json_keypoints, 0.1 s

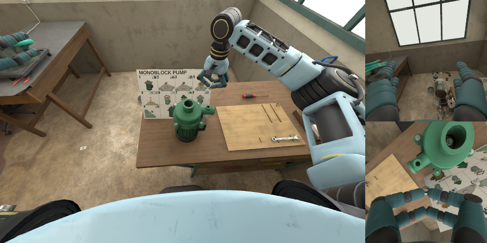R 525 -161 309, -1 -1 -100, 54 84 -1, 3, tips 19 -10 109, 19 10 108, -19 7 108, -19 -7 107. L 477 426 527, 100 4 -7, 3 -99 -14, 112, tips 19 66 131, 19 -66 131, -19 -66 131, -19 66 131. Base. Camera 123 -4 675, 53 -4 -84, -8 -100 0
{"right": {"points": [525.9, -159.4, 429.3, 518.4, -170.4, 309.5, 530.9, -150.8, 309.2], "thumb": [18.6, -9.9, 108.5], "index": [18.6, 9.5, 108.5], "middle": [-18.6, 6.6, 107.5], "ring": [-18.6, -6.9, 107.5]}, "left": {"points": [357.7, 420.9, 535.8, 479.4, 360.9, 518.0, 475.2, 491.2, 536.3], "thumb": [18.6, 66.1, 131.0], "index": [18.6, -66.1, 131.0], "middle": [-18.6, -66.1, 131.0], "ring": [-18.6, 66.1, 131.0]}, "base": [0.0, 0.0, 0.000]}

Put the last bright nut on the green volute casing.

{"right": {"points": [539.1, -123.6, 392.8, 534.0, -132.9, 272.8, 543.8, -115.2, 272.8], "thumb": [18.6, -8.5, 107.4], "index": [18.6, 5.7, 106.1], "middle": [-18.6, 5.2, 106.9], "ring": [-18.6, -5.8, 106.7]}, "left": {"points": [357.8, 421.7, 535.7, 479.4, 361.4, 517.9, 475.3, 491.8, 536.1], "index": [18.6, -66.2, 131.0], "middle": [-18.6, -66.2, 131.0]}}
